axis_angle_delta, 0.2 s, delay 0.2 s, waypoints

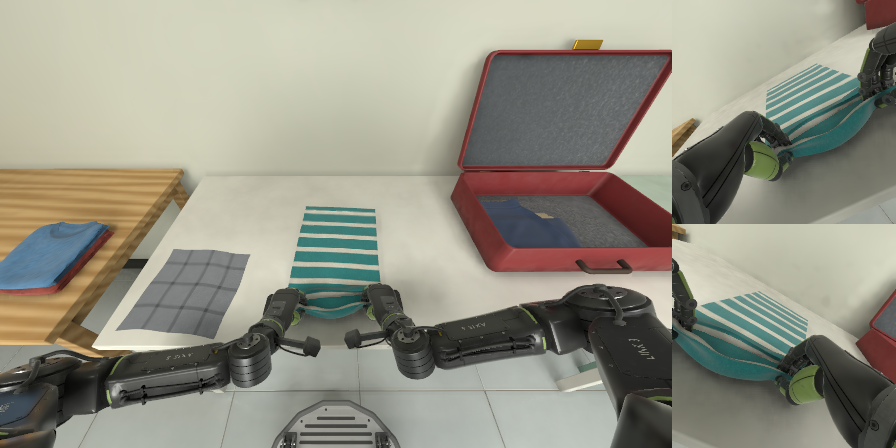R 386 -80 22, 29 20 -94, 96 -1 29, 2, tips 17 42 122, 22 60 125, 3 58 124, -12 55 122, -28 56 110. L 374 91 23, 29 -21 -94, -96 0 -29, 2, tips 18 -43 122, 22 -60 125, 4 -59 125, -12 -54 122, -28 -56 109. Base. Head 0 46. Camera 102 0 625, 70 0 -72, 0 -100 0

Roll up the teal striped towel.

right position: -0.2 0.0 0.2; rotation: 0.00 1.00 0.00 2.1; gripper: 0.0; thumb: 0.1 1.5 -0.5; index: -0.1 -1.5 -0.4; middle: 0.1 -0.7 -0.3; ring: 0.0 -0.1 0.0; little: 0.0 -0.1 0.0
left position: -0.2 0.0 0.4; rotation: 0.10 1.00 -0.01 2.1; gripper: 0.0; thumb: 0.0 -1.7 -0.7; index: -0.2 1.5 -0.5; middle: 0.0 0.9 -0.4; ring: 0.0 0.1 0.0; little: 0.0 0.1 0.0
base: -0.1 0.0 0.0
head: 0.0 -0.1
